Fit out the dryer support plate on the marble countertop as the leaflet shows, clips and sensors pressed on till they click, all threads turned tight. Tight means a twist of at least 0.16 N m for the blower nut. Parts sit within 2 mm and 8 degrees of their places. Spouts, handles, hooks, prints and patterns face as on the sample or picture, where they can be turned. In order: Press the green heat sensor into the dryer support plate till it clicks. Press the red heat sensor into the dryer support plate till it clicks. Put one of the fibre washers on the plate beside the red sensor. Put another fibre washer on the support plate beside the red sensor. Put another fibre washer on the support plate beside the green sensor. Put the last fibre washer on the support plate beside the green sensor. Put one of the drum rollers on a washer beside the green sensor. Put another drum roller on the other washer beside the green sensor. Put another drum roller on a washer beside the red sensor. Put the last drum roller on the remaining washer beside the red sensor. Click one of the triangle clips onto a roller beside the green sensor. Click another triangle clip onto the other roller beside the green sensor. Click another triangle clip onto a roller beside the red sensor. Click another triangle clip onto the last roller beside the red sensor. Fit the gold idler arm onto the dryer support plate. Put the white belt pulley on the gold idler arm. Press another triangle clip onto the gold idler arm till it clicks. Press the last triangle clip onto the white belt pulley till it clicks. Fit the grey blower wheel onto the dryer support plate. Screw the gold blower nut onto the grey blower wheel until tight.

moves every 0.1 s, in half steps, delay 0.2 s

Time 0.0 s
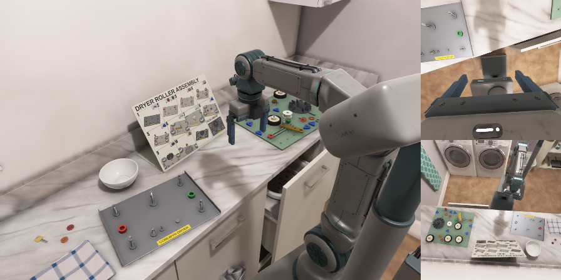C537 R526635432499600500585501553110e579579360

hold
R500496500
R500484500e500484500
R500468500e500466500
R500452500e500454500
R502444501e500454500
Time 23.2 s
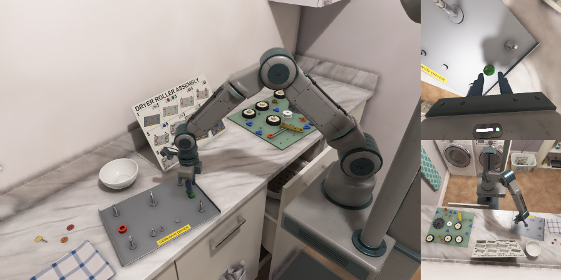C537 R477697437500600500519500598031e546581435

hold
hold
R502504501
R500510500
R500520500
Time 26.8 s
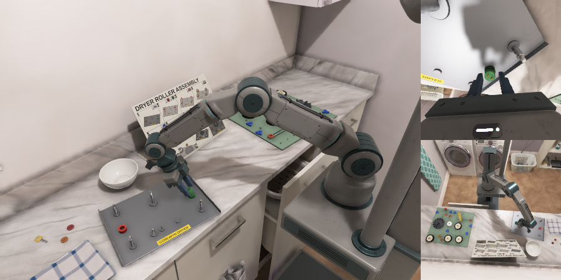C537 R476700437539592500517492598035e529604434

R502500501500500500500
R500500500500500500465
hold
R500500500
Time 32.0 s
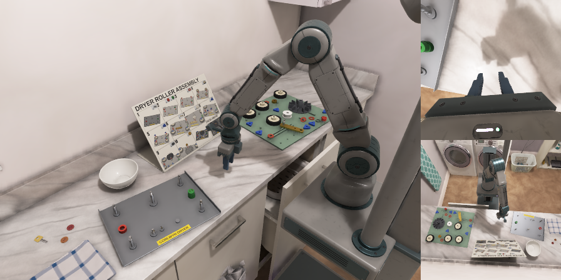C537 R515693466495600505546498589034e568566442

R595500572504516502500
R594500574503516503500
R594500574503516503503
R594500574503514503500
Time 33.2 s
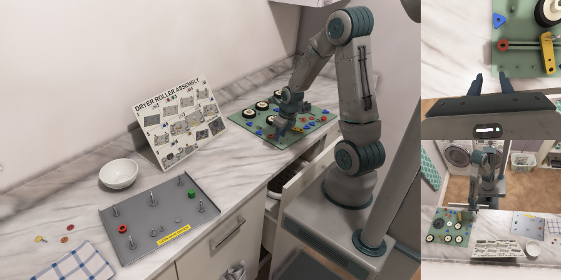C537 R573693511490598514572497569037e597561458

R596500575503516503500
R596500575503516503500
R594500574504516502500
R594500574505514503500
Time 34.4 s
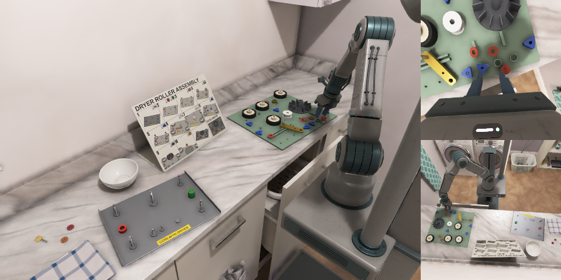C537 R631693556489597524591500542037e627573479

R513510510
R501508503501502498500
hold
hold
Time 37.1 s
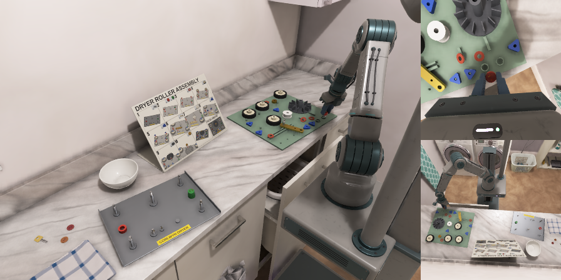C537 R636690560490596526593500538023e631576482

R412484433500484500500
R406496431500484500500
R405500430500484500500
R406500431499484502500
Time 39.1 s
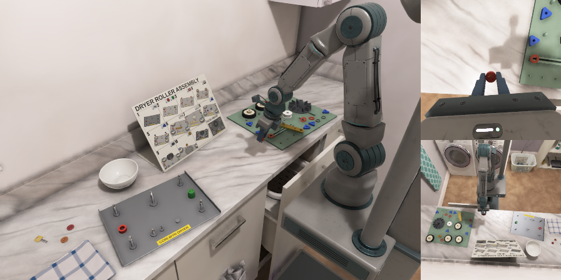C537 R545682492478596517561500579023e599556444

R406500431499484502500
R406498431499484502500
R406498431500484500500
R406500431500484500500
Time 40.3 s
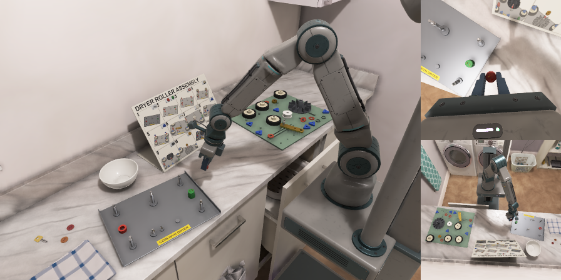C537 R488682449474596509531500595023e569564438

R406500431499484502500
R406500431499484502500
R406500431499484502500
R407498429500484500500
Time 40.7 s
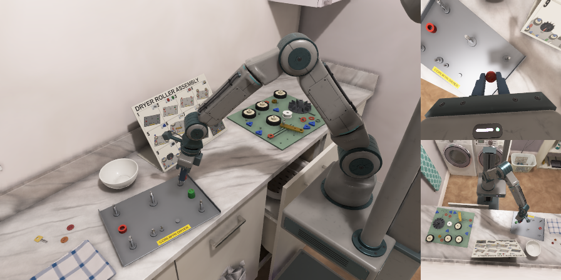C537 R469682435473596505521500598023e557571435

R407500429500486500500
R406500431501486503500
R406500431501484503500
R407498429499484502500
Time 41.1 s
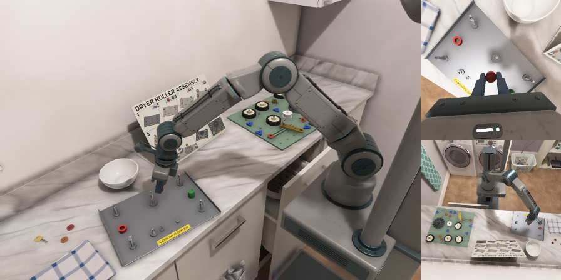C537 R452682422474596503511500599023e544582431

R405498428500484500500
R406504431500484500500
R423532443499488502500
R442562458499492502500
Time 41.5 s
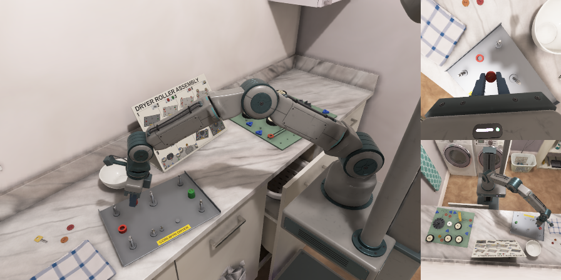C537 R433682408473596500500500600023e531598424

R468568479501496503500
R488558492
R500536500
R501520503
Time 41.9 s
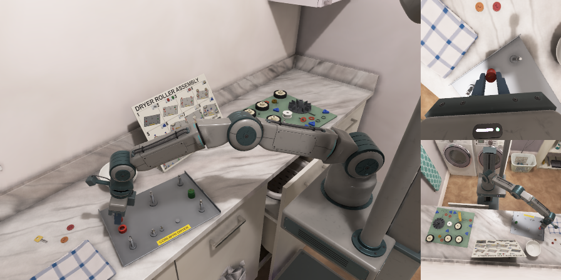C537 R421692399474596498493500600023e522619417

R499508502
hold
hold
hold
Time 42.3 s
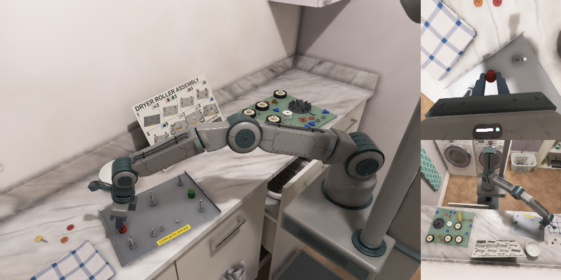C537 R421698399473596498494500600023e521621417

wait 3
R502502501
R502506501
R502512501
R502514501
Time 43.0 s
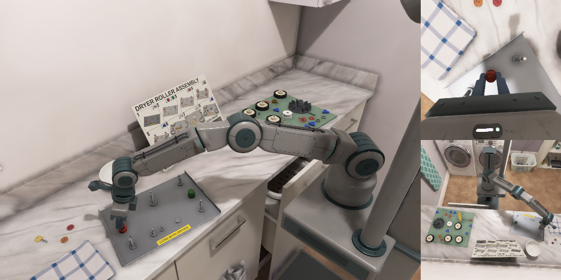C537 R421698399473596498494500600023e521621417

hold
hold
hold
hold
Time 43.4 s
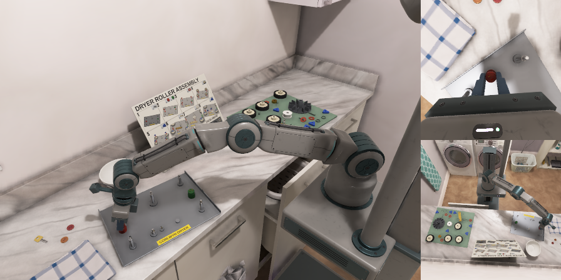C537 R421700399473596498494500600023e521621417

hold
R500506500
R500514500
R500520500
R502522501
R502526501
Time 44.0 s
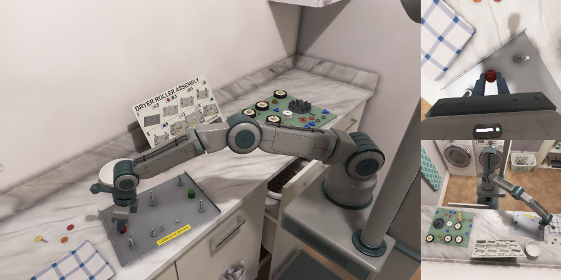C537 R421701399473596498494500600023e521622417

R500534500
R500538500
R500540500
hold
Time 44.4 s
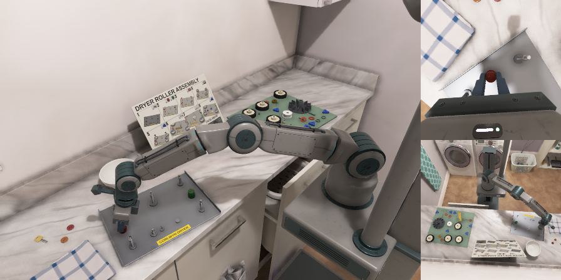C537 R421702399471596498494500600023e521622417

hold
R500526500500500496500
R500512500
R500502500
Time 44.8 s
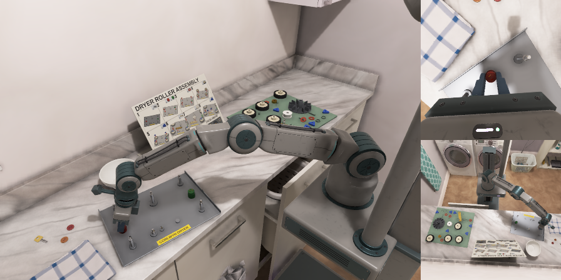C537 R421702399471596498494500600023e521622417

R500494500
R500492500
hold
hold
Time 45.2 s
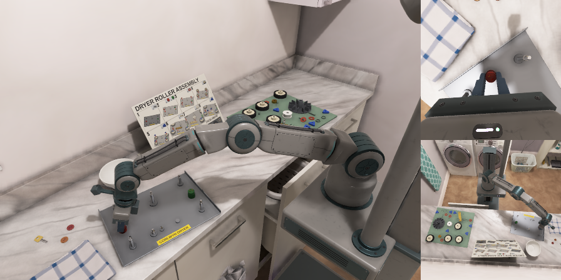C537 R421702399472596498493500600023e521622417

R500494500500500500511
hold
R500476500
R505458503
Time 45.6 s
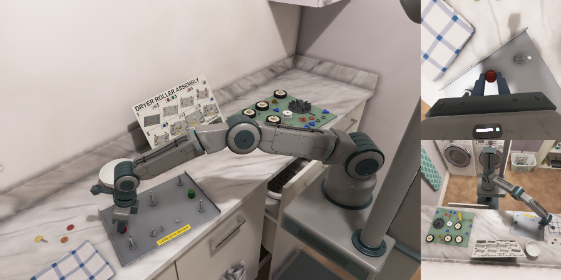C537 R421702399472596498493500600035e521622417

R516430514
R531420528
R557440548
R577474566501500498500e551400561
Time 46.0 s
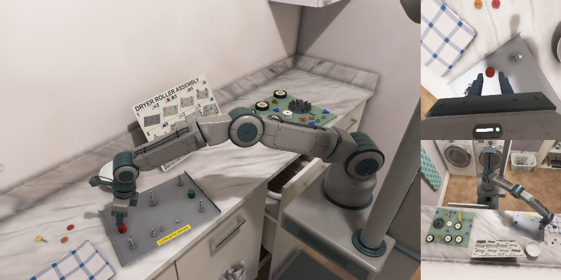C537 R423692400473596498493500600034e522616418

R590496577500500496500e554410564
R592500577500500496503
R593502576
R592502573
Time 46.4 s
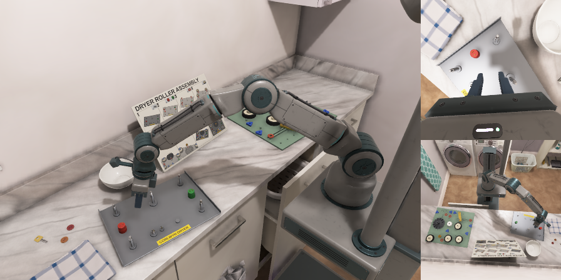C537 R438686413473596498493500600034e532597428

R590500577499500497500
R590500577
R590502577500500496500
R591502575
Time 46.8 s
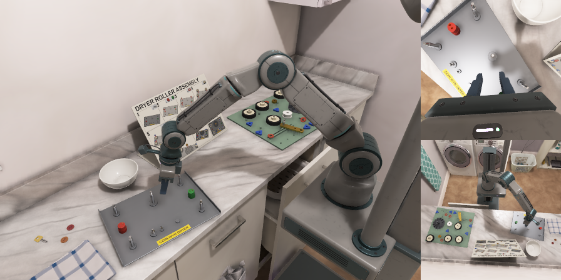C537 R454686427474597498493500600037e544583438

R591500575
R591500575499500497503
R591500575500500496500
R589502574
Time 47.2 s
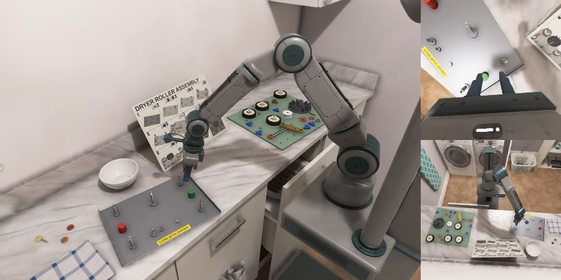C537 R475686444475597498493500600037e557574446

R588500576
R590500577501500498500
R590500577
R589502574500498496500
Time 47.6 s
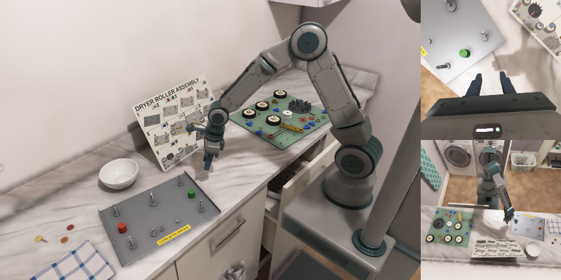C537 R493686459477597498493500600040e569568452

R589500574
R589500574
R589500574501500498500
R589500574499500497500
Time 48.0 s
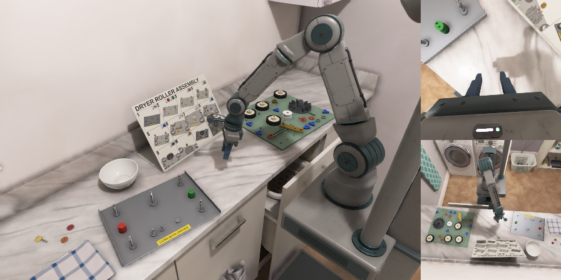C537 R511686475478598498492500600040e581565458

R588500576
R588500576499500497500
R589500574
R589502574502500496500
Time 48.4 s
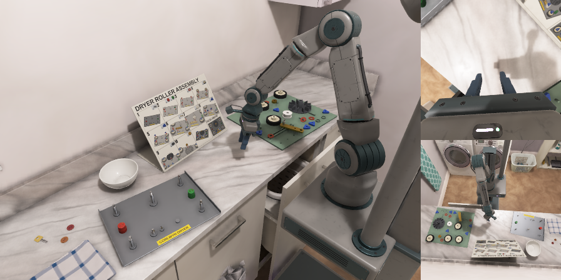C537 R530686490479598498492501600040e593563462

R589502574e552506522
R589500574
R588500576499500497500
R588500576
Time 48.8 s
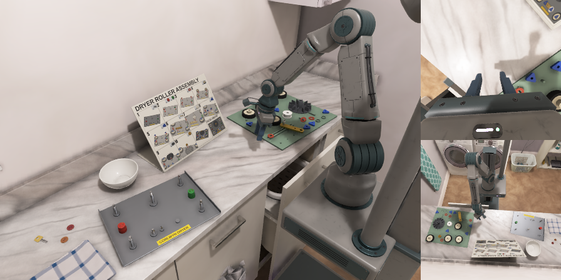C537 R548686505481598498492500600040e604564466

R588500576
R589500574501500498500
R589500574502500496500
R588500576
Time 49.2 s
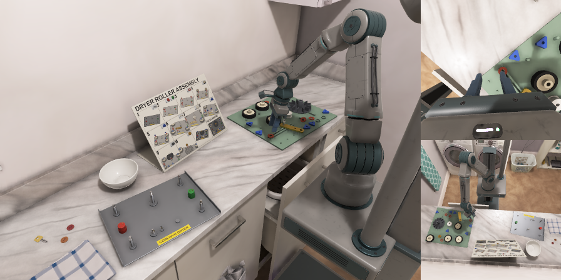C537 R564686519482598498492501600040e614566471

R588500576
R588500576499500497500
R588500576
R588500576
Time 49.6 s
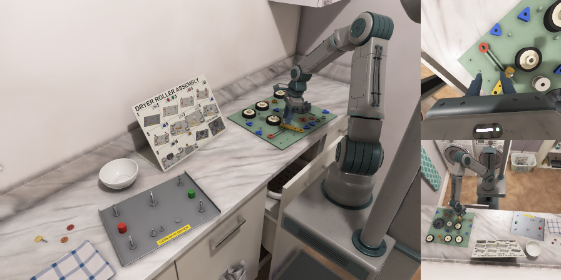C537 R585686536483599498492500600040e622570476

R589500574501500498500
R589500574
R587500575502500496500
R587504575
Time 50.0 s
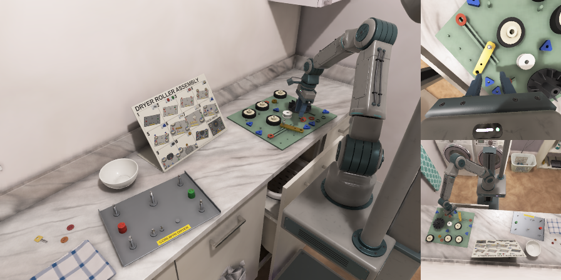C537 R603686552484599498492501600040e631576482

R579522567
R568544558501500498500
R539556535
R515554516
